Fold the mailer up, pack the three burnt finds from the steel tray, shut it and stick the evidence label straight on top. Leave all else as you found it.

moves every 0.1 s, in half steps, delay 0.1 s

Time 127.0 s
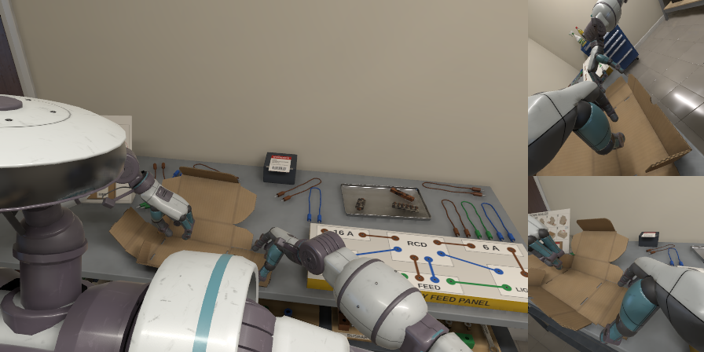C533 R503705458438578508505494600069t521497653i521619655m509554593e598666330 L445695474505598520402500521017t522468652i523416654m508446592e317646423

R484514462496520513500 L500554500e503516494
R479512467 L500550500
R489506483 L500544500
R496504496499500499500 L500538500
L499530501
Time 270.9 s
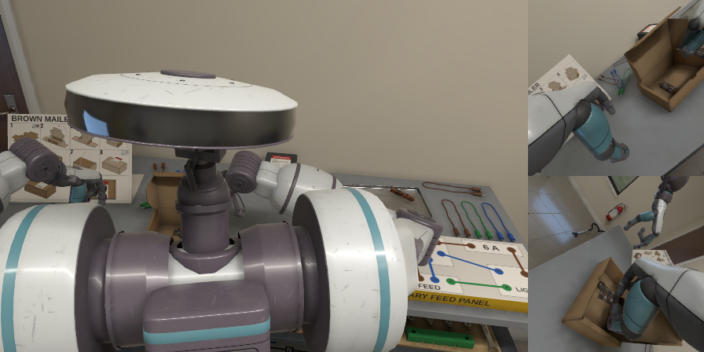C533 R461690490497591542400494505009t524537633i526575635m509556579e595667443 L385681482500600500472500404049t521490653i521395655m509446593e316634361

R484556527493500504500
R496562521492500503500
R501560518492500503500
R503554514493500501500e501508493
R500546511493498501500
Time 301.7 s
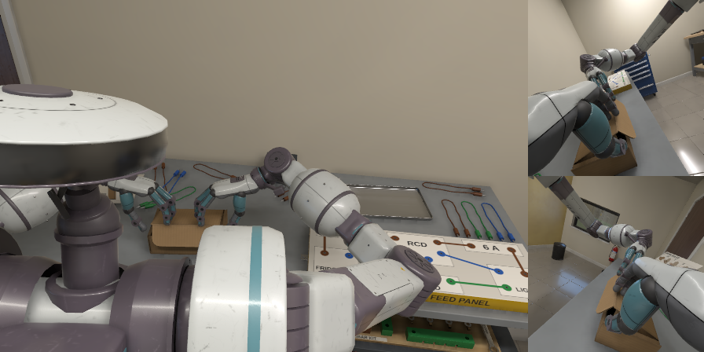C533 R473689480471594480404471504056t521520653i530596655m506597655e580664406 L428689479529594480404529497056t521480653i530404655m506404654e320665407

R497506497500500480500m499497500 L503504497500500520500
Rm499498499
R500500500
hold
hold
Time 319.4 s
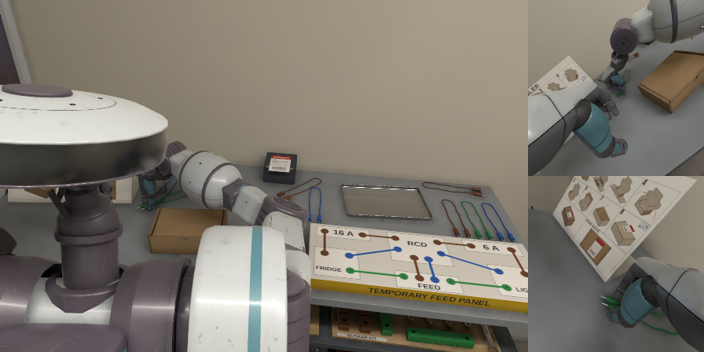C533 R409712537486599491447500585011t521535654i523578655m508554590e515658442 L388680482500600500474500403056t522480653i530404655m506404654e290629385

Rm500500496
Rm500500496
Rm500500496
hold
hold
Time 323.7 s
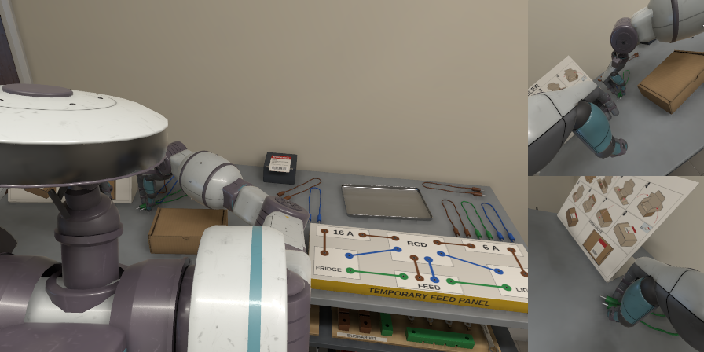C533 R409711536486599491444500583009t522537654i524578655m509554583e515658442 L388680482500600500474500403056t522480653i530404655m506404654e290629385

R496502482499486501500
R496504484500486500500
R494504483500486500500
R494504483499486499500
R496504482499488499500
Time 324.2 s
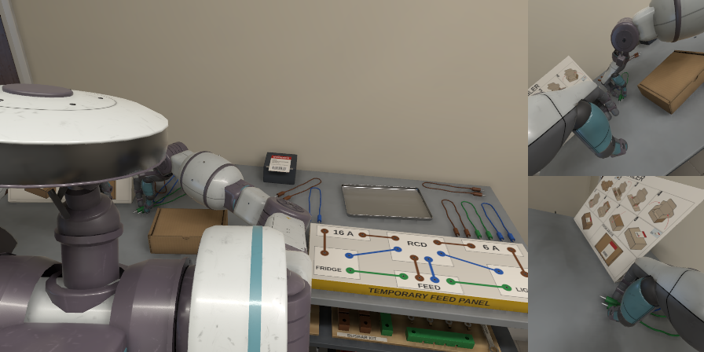C533 R407711531487599489434499575007t522538653i524577655m509554583e516659441 L388680482500600500474500403056t522480653i530404655m506404654e290629385

R496506482500488500500
hold
hold
hold
hold
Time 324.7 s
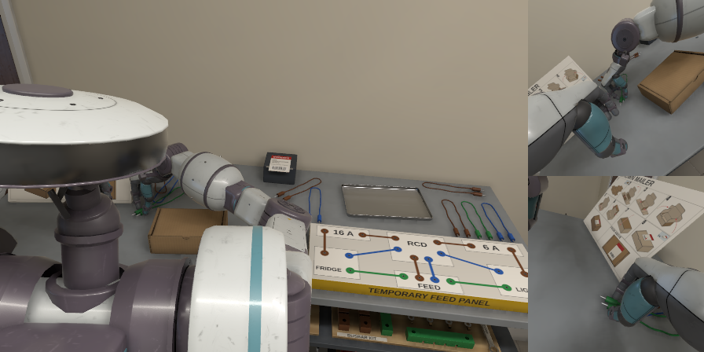C533 R407711529487599489429499571007t522538653i524577655m509554583e516659441 L388680482500600500474500403056t522480653i530404655m506404654e290629385

R500500500500500500500
hold
Rt501504499i501495499
Ri500495499
Rt500503499i500497499
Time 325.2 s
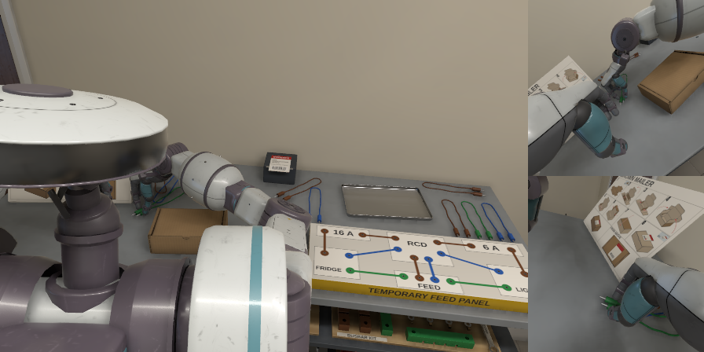C533 R406711529487599489429499571006t522538653i524575655m509554583e516659441 L388680482500600500474500403056t522480653i530404655m506404654e290629385

Rt500501500i500499500
Rt500499500i500501500
Rt500499500i500502500
Rt500498500
Ri500502500
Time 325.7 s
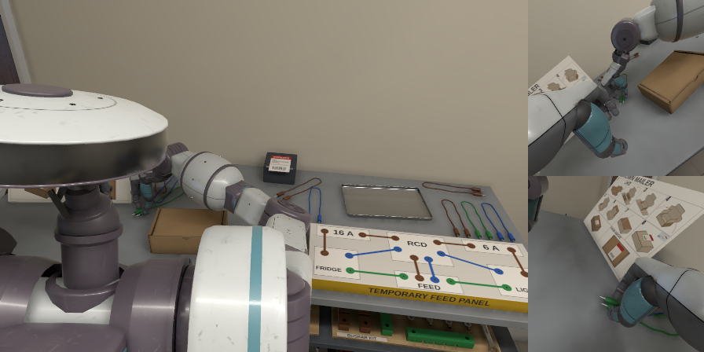C533 R407711529487599489429499571009t522536653i524577655m509554583e516659441 L388680482500600500474500403056t522480653i530404655m506404654e290629385

Rt500496500i500504500
Rt500492500i499508500m500500503
Rm500498504
Rt500497500m500498505
Rt499501500m500499504
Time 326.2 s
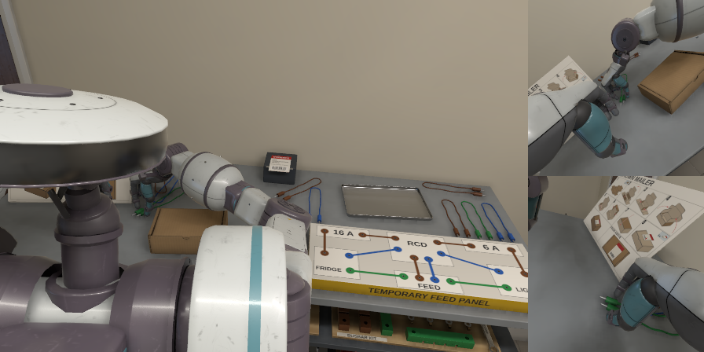C533 R407711529487599489429499571020t522529653i523585655m509553587e516659441 L388680482500600500474500403056t522480653i530404655m506404654e290629385

hold
Rm500501502
R500502500m500501502
R499502499499500499500m500501502
R500492497m500501502
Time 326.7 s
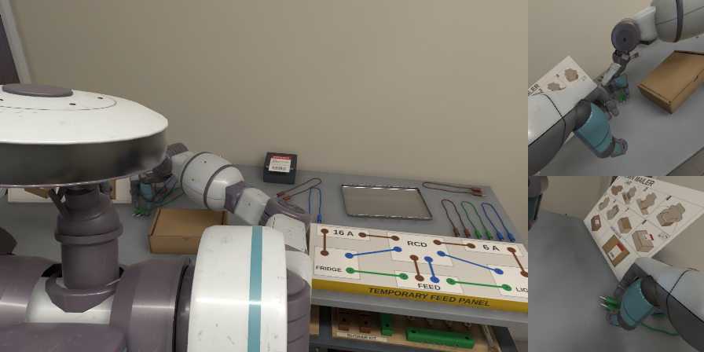C533 R407711529488599488429500571019t521530653i523586655m509553591e516659441 L388680482500600500474500403056t522480653i530404655m506404654e290629385

R501474499m500501502
R506458503500502500500
R513444507499506501500
R530422513500514500500
R542404520500522500500e540454511
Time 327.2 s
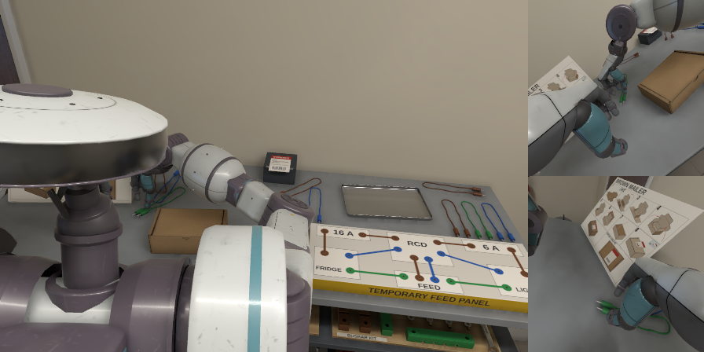C533 R410698530487599489433500574019t521530653i523586655m509554593e520655442 L388681482500600500474500403056t522480653i530404655m506404654e290629385

R548396520500524500500e541448513
R544406518500522500500e534454511
R527446510
R507482504499504499500
hold
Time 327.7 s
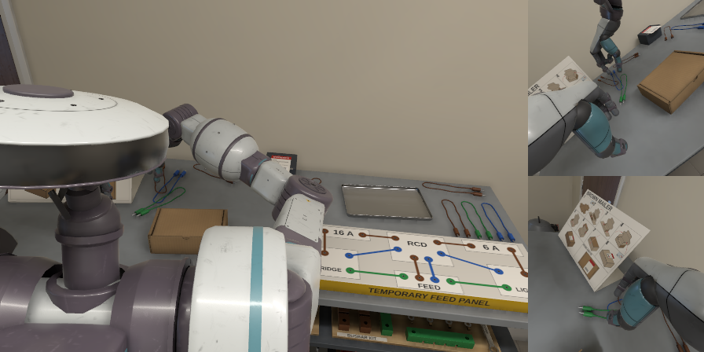C533 R418680534486599491445500583019t521530653i523586655m509554593e527646444 L388680482500600500474500403056t522480653i530404655m506404654e290629385

R499500501500500500500
Li500499500
Lt500505501i499494501m500507497
Lt499515502i496484502m501522484
Lt500525500i494474499m502536463
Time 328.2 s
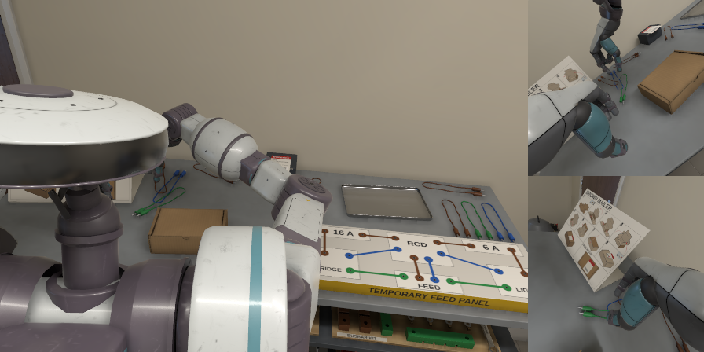C533 R418680534486599491445500583019t521530653i523586655m509554593e527646444 L388680482500600500474500403061t521486655i528396656m506414649e290629385

Lt500526498i493475497m502530452
Lt500519497i495484497m502517463
Li498493498
Lm500503491
Lm500500493
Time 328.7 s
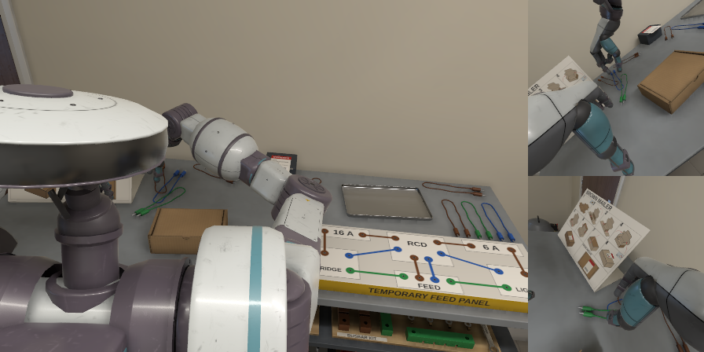C533 R418680534486599491445500583019t521530653i523586655m509554593e527646444 L388680482500600500474500403085t521513652i522371653m508446599e290629385

R506498500504504501500 Lt500493502i500502501
R533490496521518501500 Lt500489502i500505502
R562480491537532503500 Lt500487501i500508502
R575474484545536503500 Lt500488500i500510501
R575476484547536504500 Lt500491499i500510500
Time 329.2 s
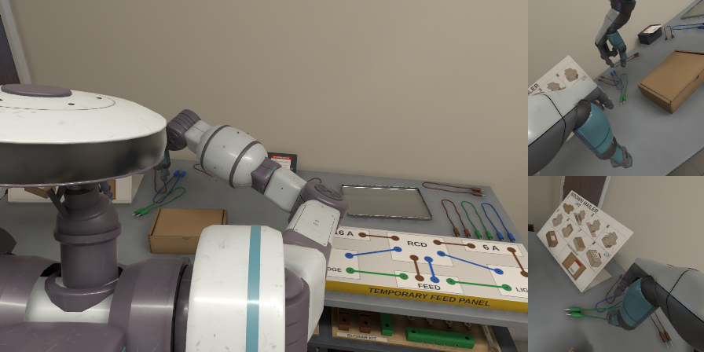C533 R429676534485597516462479590019t521530653i523586655m509554593e542650438 L388680482500600500474500403066t521499654i522380655m508445593e290629385

R569480487547538504500 Lt500491500i500510500
R566482490547538504500 Lt500490500i500509500
R566482493548538503500e531556455 Lt500489500i500510500
R574482497545538503500e524548459 Lt500489500i500510500
R586484507535530501500e531532463 Lt500490500i499511500
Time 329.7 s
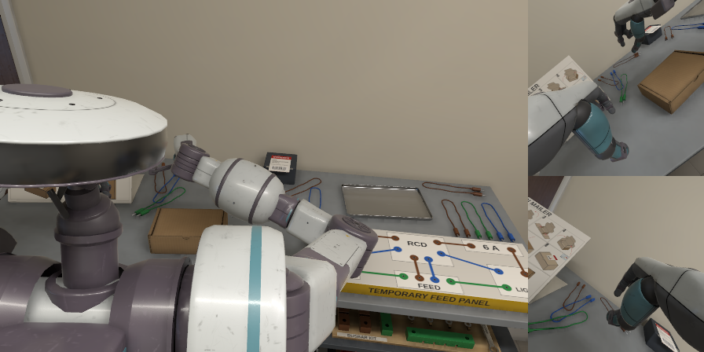C533 R446670533493583556491444582019t521530653i523586655m509554593e553662428 L388680482500600500474500403045t521485653i522394655m508445593e290629385

R599490520523522500500e544514467 Lt500491500i500511500
R613492537510514499500e557494469 Lt500492500i500511500
R620494547504508499500e562480469 Lt500492500i501511500
R624492548501506499500e562474469 Lt500491500i501511500
R624494545501506499500e558474470 Lt500499499i500505499
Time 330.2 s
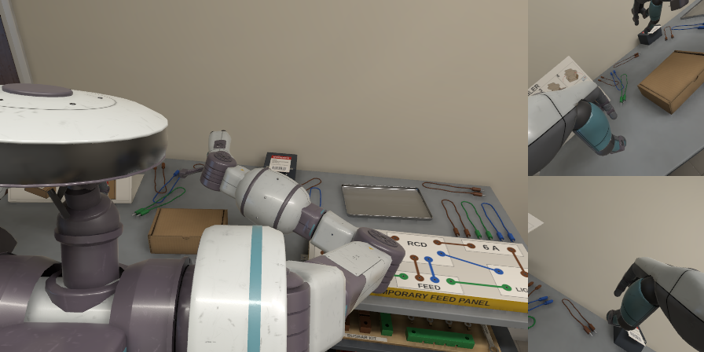C533 R479666542503574568503432574019t521530653i523586655m509554593e569662417 L388680482500600500474500403021t521470653i522413655m508446593e290629385

R623492547503506500500e554474472 Lt501489497i502513497m500500497
R623490547503506500500e549474473 Lt500499500i500503500m500500501
R623492547503508500500e542476475 Lt500499501i500500501m500500501
R623494547e538476476 Li500498501
R624492545501506501500e535476479 Lt501489498i502511498m500500498
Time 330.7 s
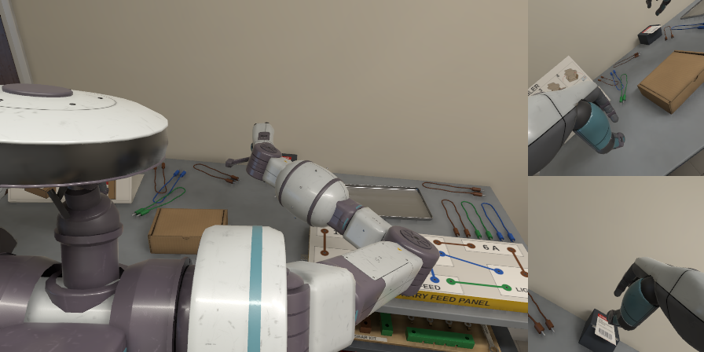C533 R509664553506572569507431572019t521530653i523586655m509554593e580657411 L388680482500600500474500403014t521467653i523419655m508446593e290629385

R615494541500506500500e528480483 Lt500499500i500499500m500500501
R566496524501504499500e514490492 Lm500500501
R520496508
hold
hold
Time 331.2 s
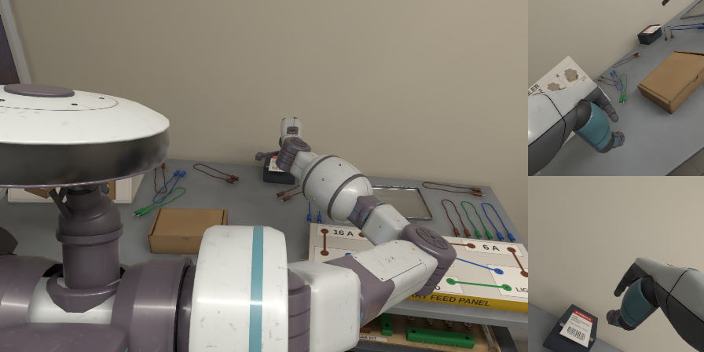C533 R528663560509572569509431571019t521530653i523586655m509554593e586653408 L388680482500600500474500403013t521465653i523418655m508446593e290629385

hold
hold
hold
R500500500
hold
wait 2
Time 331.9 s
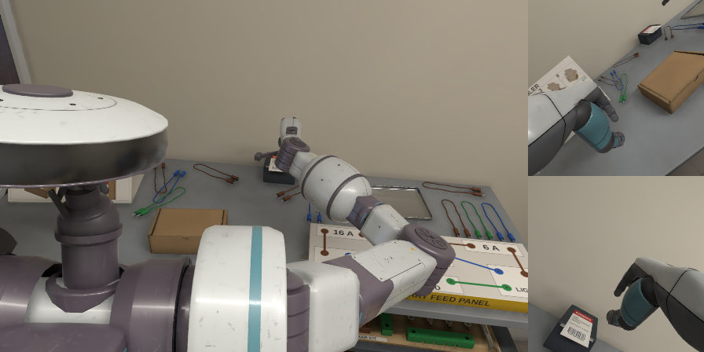C533 R528663560509572569509430571019t521530653i523586655m509554593e586653408 L388680482500600500474500403013t521466653i523418655m508446593e290629385

hold
hold
R501500499 L499502501
hold
L500500500
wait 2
R494520497
R487552493503500500500
R482578487506500500500e486548486
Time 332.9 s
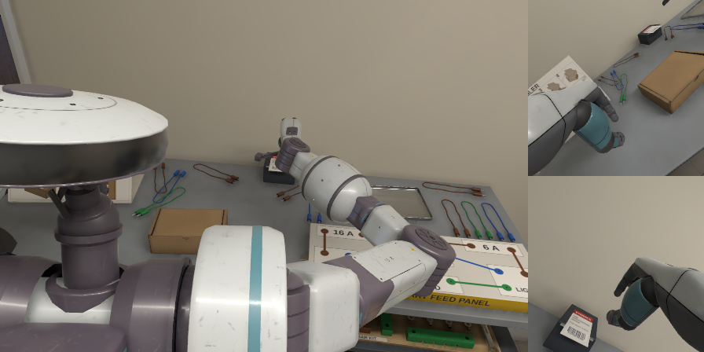C533 R528664560509572569509430571019t521530653i523586655m509554593e585653407 L388680482500600500474500403013t521466653i523418655m508446593e290629385

R482582487506502500500e484550484
R482580487506502500500e480550486
R480580486506500500500e479550484 L500500500
R483572494504500499500e477544489
R490562507504502499500e475536497
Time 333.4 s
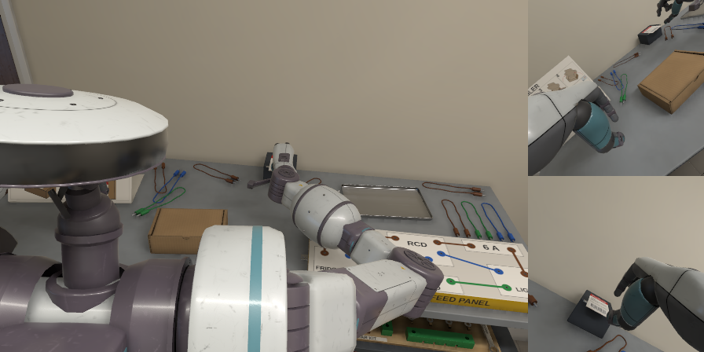C533 R523685556509568572509427568019t521530653i523586655m509554593e581666404 L388681482500600500474500403013t521466653i523418655m508446593e290629385

R494544523
R503528534
R504514538
R506508534
R503504531
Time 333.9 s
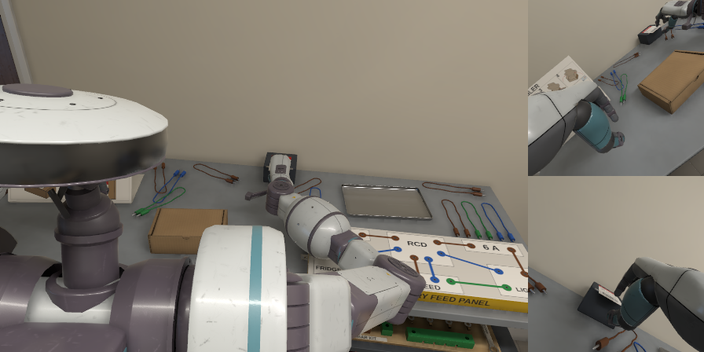C533 R522696563510567573509426566019t521530653i523586655m509554593e574672406 L388681482500600500474500403013t521466653i523418655m508446593e290629385

R504502527
R503502523
R501500518
R503500511
hold
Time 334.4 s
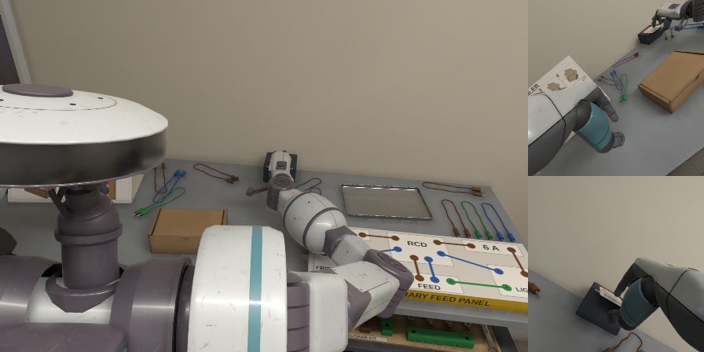C533 R523697570510567573509426566019t521530653i523586655m509554593e569672410 L388681482500600500474500403013t521466653i523418655m508446593e290629385

hold
Rt500501500
Rt500504500i500496500
Rt500505500i500495500
Rt500505500i500495500
Rt500504500i500495500
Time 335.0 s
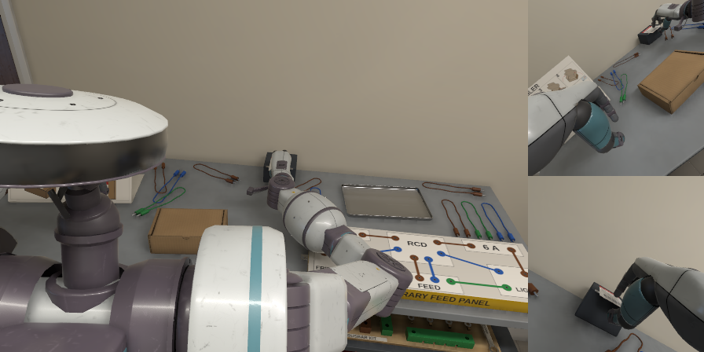C533 R523697570510567574509426566015t521534653i523583655m509554593e569672411 L388681482500600500474500403013t521466653i523418655m508446593e290629385

Rt500504500i501495500
Rt500504500i501495500
Rt500505500i501495500
Rt500505500i500495500
Rt500505500i500495500
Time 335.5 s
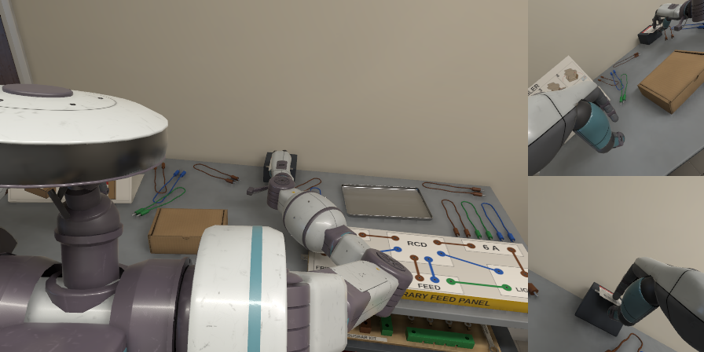C533 R523697570510567574509426566004t522540653i524575655m509554593e569672410 L388681482500600500474500403013t521466653i523418655m508446593e290629385

Rt500505500i501495500
Rt500505500i500499500
Rt500502499i500497499
Rt500504498i501493498m500500498
Rt501507497i502489496m500499496
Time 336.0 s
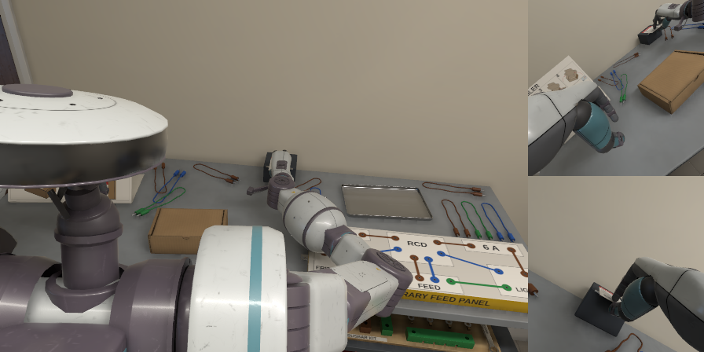C533 R523696570510567574509426566000t522546654i524572655m509554593e569672410 L388681482500600500474500403013t521466653i523418655m508446593e290629385

Rt501508497
Rm500500496
Rt500506498m500500496
Rt500505499m500500496
Rm500500496
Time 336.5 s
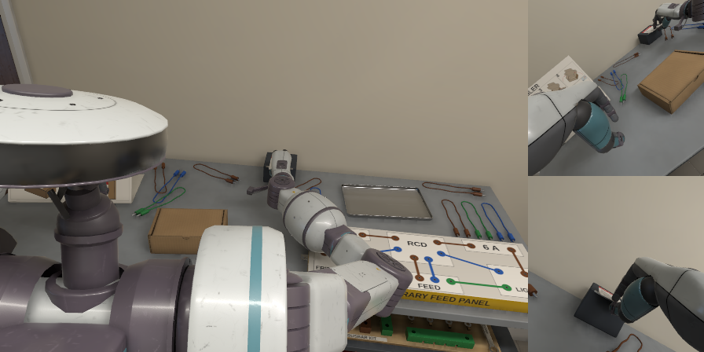C533 R523696570510567574509425566000t522548652i524571655m509554586e569672411 L388681482500600500474500403013t521466653i523418655m508446593e290629385

R499498499m500500496
R497488497497498500500m500500496e511484503
R497476494m500500497e516478501
R497468492m500501497e517480500
R497464486e517484497
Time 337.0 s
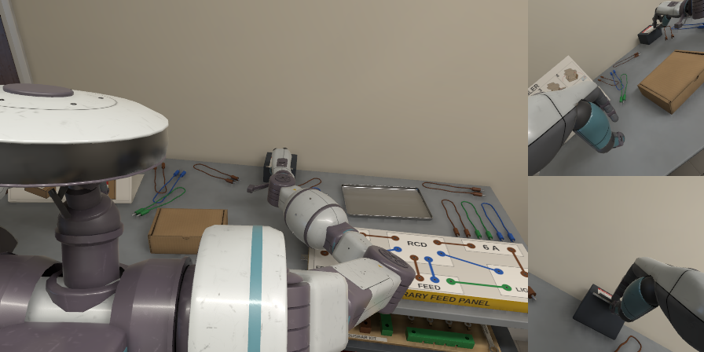C533 R523693570510567573509426567000t522549652i525567653m509554581e571669411 L388681482500600500474500403013t521466653i523418655m508446593e290629385

R499460484i501496499m500502498e520482497
R497452486m500501499e521478496
R497452483500500500500t501504499e521478496
R497448480i500495499e523478494
R499444479t501505499e525476494
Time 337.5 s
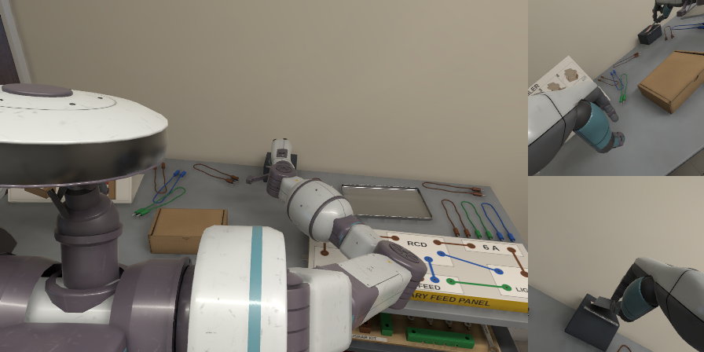C533 R522682566510567573509426567000t522549652i526566653m509556578e576665410 L388681482500600500474500403013t521466653i523418655m508446593e290629385

R497440477e524474496
R497438477t502507498i501495498e523472494
R499454482i501494498
hold
hold
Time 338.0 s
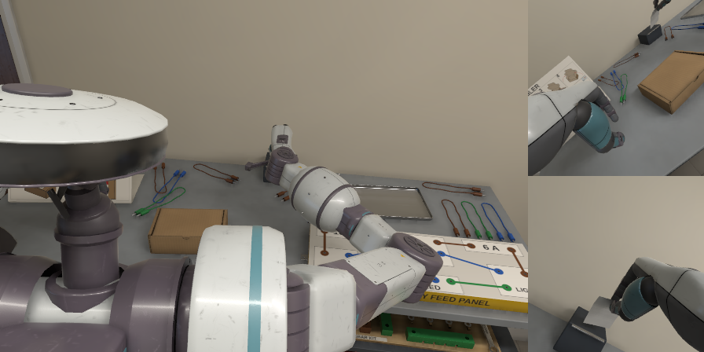C533 R521667560510567573509426567000t522549652i525566654m509556578e582659408 L388681482500600500474500403013t521466653i523418655m508446593e290629385

hold
hold
hold
R466482463 L513496513500518500500
R433470428e508502489 L527492527500536500500
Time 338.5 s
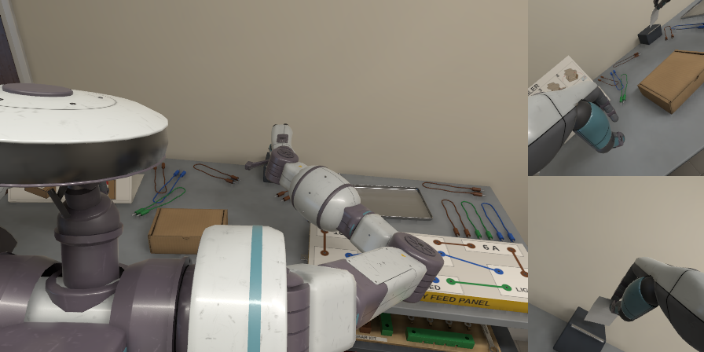C533 R521667559510567573509426567000t522549652i525565654m509556578e582659408 L388681482500600500473500404013t521466653i523418655m508446593e291629386

R418472410501500501500e507510487 L531488531500542500500
R418484410504500504500e499520487 L531490531500542500500
R416500408508498506500e493534484 L533492532501542499500
R416504408510498507500e487540484 L531488534501542499500
R415514407510498507500e480548486 L531492531500542500500
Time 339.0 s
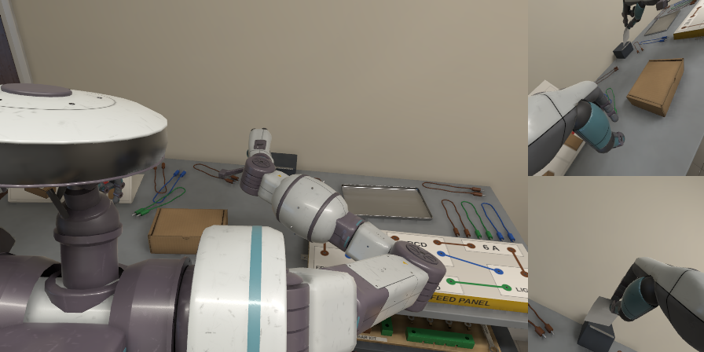C533 R499662536507564577511423563000t522549652i525565654m509556578e581665404 L396678491500600500438500422014t521466653i523418655m508446593e296630396

R416508408511498508500e475550486 L531488531500542500500
R416512408511500508500e467552487 L531490531500544500500
R416512408510500507500e463552489 L531490531500544500500
R419516411510498507500e462552490 L533492532500542500500
R425522417507498507500e460552489 L533492532500542500500
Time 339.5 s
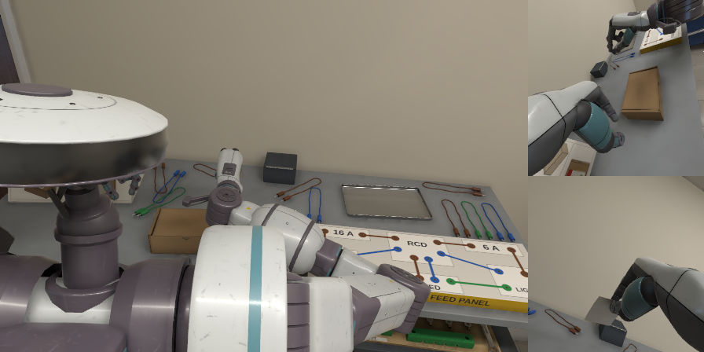C533 R477665512502557582515418556000t522549652i525565654m509556578e573679401 L405675499500600500412500452014t521466653i523418655m508446593e306632409

R433528428e459550490 L531492531500542500500
R442530436501500501500e459542493 L531488531500542500500
R445538439e460542492 L531492531500542500500
R449534446e462538490 L530490530500538500500
R467522468e476522493 L518494518500524500500
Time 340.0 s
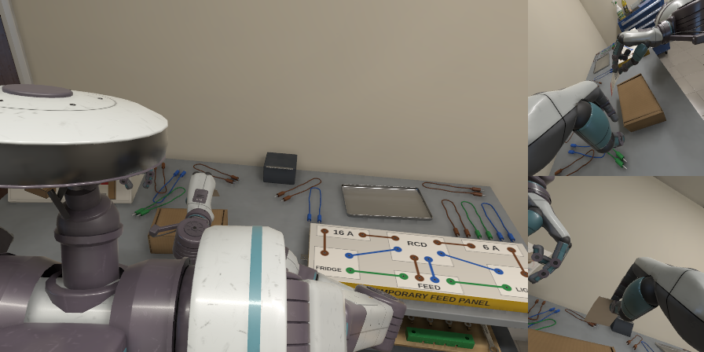C533 R462672495500554584517417553000t522549652i525565654m509556578e565688399 L412673507500600500401500486014t521466653i523418655m508446593e318633421

R489506489 L507498507
hold
hold
hold
hold
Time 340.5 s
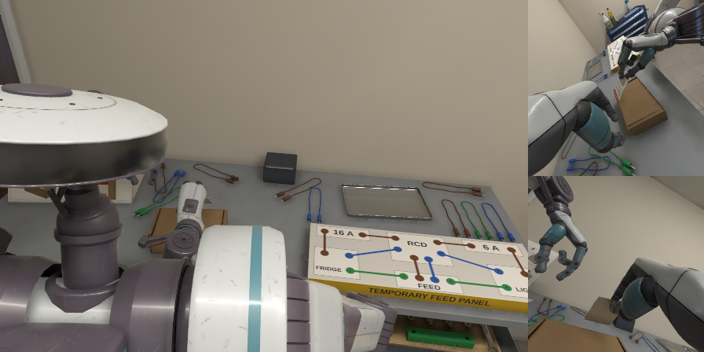C533 R457674491500554584517417554000t522549652i525565654m509556578e562691398 L415672509500600500400500497014t521466653i523418655m508446593e323633425

hold
Rt503507498i501495499
hold
hold
hold
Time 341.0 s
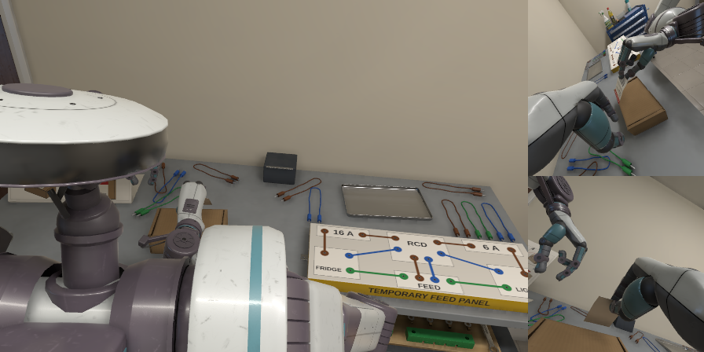C533 R458674491500554584517417554000t522549653i525565654m509556578e562691398 L415672509500600500400500497014t521466653i523418655m508446593e323633425

Rt502509498i500494498
Re507482516
Re514462531
Re516452538 L499500501
Re513452538
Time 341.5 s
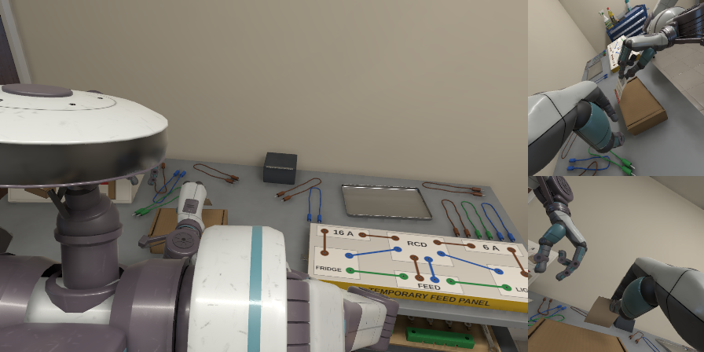C533 R458674491500554584517417553000t522550653i525566655m509556578e564687401 L415672509500600500400500497014t521466653i523418655m508446593e322633425

R497500500e511452537 L500502500
Re511452537
R500500500e510452535
Re507464527
hold
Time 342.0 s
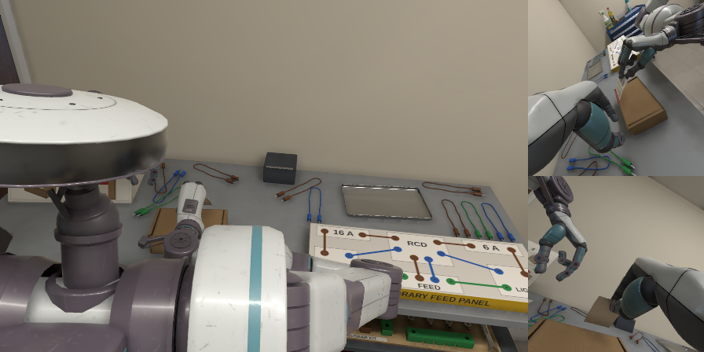C533 R457675491500554584517417553000t522550653i525566655m509556578e567675410 L415673509500600500400500497014t521466653i523418655m508446593e323633425

hold
hold
R499516496 L503502503
R497530494 L507504504
R497536492e496512493 L508506506
